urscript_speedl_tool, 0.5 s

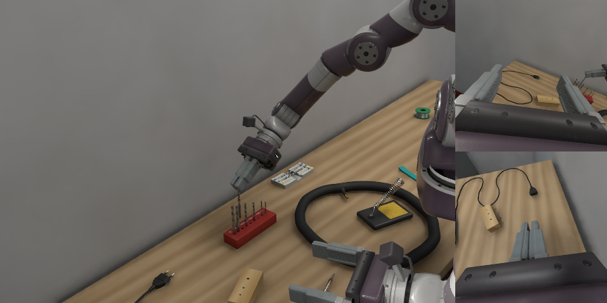R -15 642 1052, -60 55 -58, -70 -1 71, 4. L 95 545 615, -88 7 47, 47 -7 88, 94. Camera 796, -3 46 89, 100 7 0

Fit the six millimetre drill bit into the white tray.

speedl(in_tool([-0.065, 0.078, -0.194, -0.06, -0.44, -0.02]), a=5) # right
rq_move(254) # right
speedl(in_tool([0.000, 0.000, 0.000, 0.00, 0.00, 0.00]), a=5) # left
rq_move(0) # left
